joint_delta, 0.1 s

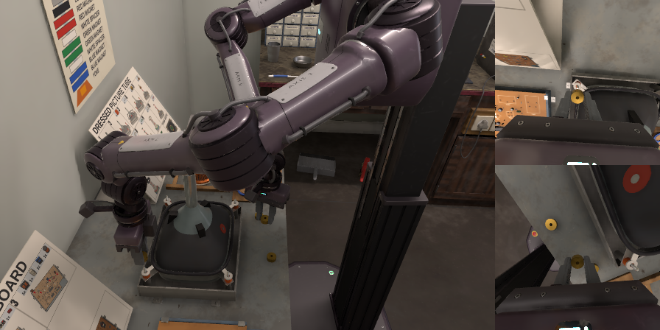R joints 66 -3 -128 92 -54 -26 -58, 237 30 71, 1 0 -100, 89 -46 1, 24. L joints 69 31 -98 65 -65 -8 120, 533 209 136, 0 0 -100, -7 -100 0, 24. Torso joints 881. Base. Camera 322 775 834, -3 -79 -61, -100 3 2

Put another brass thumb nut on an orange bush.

R590518484558510557337490 L500501500502500499501490 B500500500
